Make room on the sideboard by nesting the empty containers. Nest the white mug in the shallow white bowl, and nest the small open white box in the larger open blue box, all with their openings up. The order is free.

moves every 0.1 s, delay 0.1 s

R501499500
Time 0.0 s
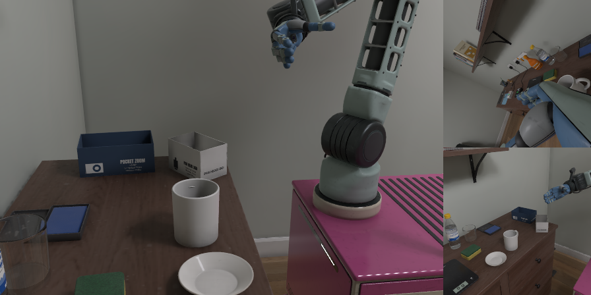C520 R541521449552495415419530449080t513490603i518589604m503590605r489590602l476588586e621488559

Rt500499500i500502500
Rt500493497i500508496m500505498r500502499
Rt498486492i500515491m500512493r500508496l500504497
Rt500483489i500518489m500517489r500515490l499508494
Rt498486489i500516488m500516488r500516489l498515487
Rl498513488
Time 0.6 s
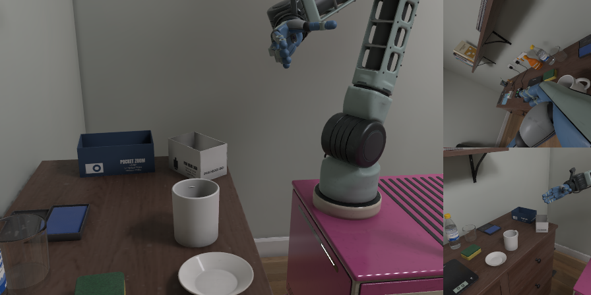C520 R541521449552495415419530449080t511477597i518600599m503600599r489597598l477590584e621488559

Ri500505494r500508494l498511488
Rt501498498
Rt502499500i500499501m500499501r500500499l500501498
R494505496502501501500t502506506i500494505m500490508r500494504l502493508
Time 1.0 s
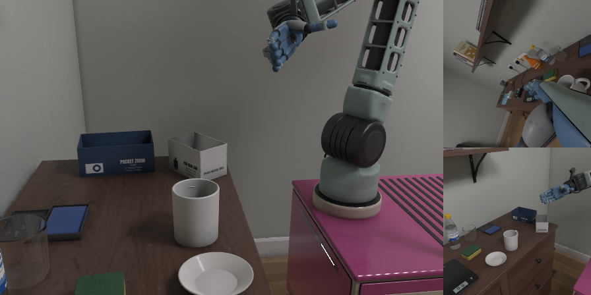C520 R541521449552495415419530449080t510469590i518610590m503610591r489610589l474604571e621488559

R484512492504502503500t501510508m500492506r500495504
R478516489507503506500i500493505r500496504
R478517488511504509500t500503503i500497502m500499500r500495504
R478516488513505511500t500505502i500492504m500497501
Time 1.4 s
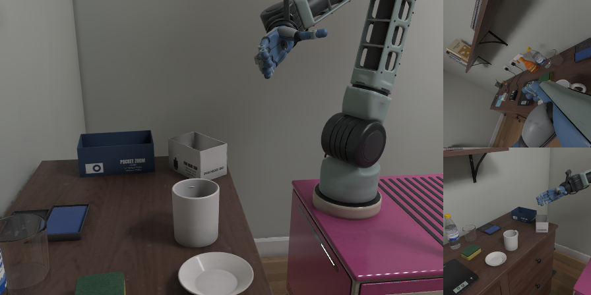C520 R534526446549503413416529454080t512477596i518604595m503602597r489605592l476598578e616486555

R477517488514505511500t500496497i500497502m500498502
R477517488514506511500t500500499r500498501
R477517487513506511500t501509503i500495502m500498501
R478516487513505511500t501528509i500485505m500492502
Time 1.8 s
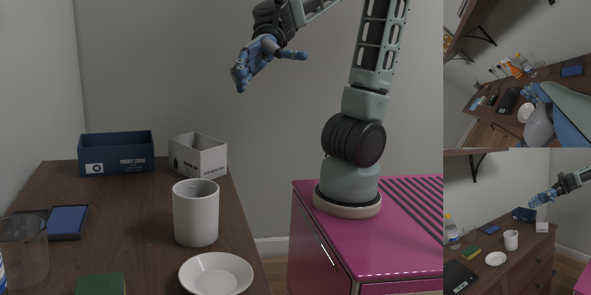C520 R524535441540529413409523466080t512477596i518599598m503600599r489601595l476597579e610484549

R478516487513505511500t500502501i500499500m500499500
R477518487514506511500t500492497i500506498m500502500
R478518487514506511500
R480518488513506511500
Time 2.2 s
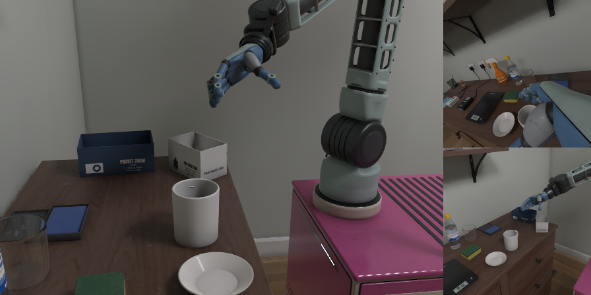C520 R513544435527552419404513477080t513487601i518595600m503598600r489600596l476597579e602483542

R480519487514506511500
R484516489511505509500
R489509493507503506500
R494506496505502504500
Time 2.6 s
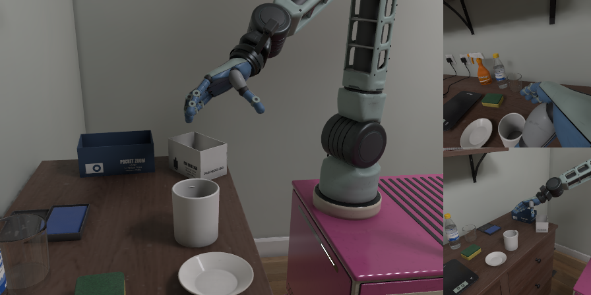C520 R503552430511569429401501486080t513480598i518599598m503600600r489600596l476597579e595482535

R495507497504502503500
R495507496504502503500
R495506496505502504500
R494505497504501504500
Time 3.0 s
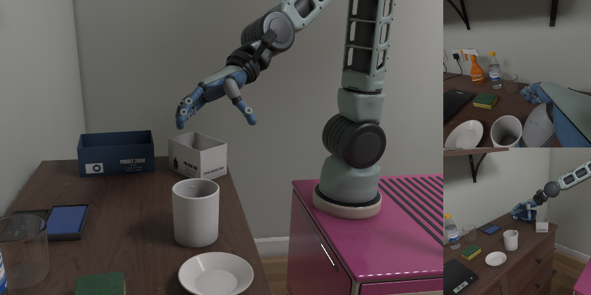C520 R500556428505574433401497489080t513480598i518599598m503600600r489600596l476597579e592482532

R496505497503501502500
R498506497503501501500
R498505498502501501500
R497503498501501502500
